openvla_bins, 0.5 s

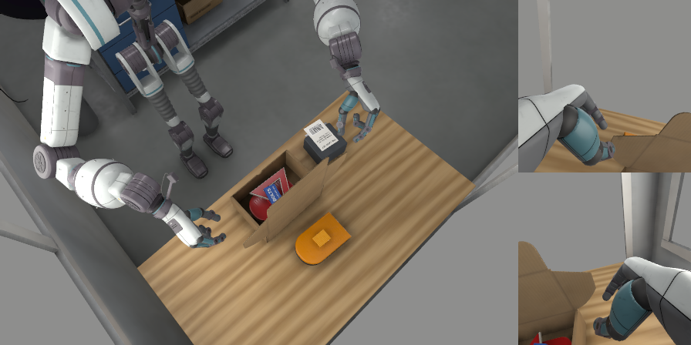R -123 167 1094, 66 10 74, 30 88 -38, 23, tips 21 26 153, 23 85 155, 9 54 93. L 280 -120 1124, -30 85 43, -88 -42 23, 15, tips 22 -32 153, 23 -81 154, 9 -54 92. Base. Camera 1287, -5 -39 -92

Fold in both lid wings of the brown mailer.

160 151 81 129 126 93 34 128 130 128 128 127 128 128 128 129 131 144 129 129 136 148 32 128 128 128 128 128 128 128 127 127 128 128 128
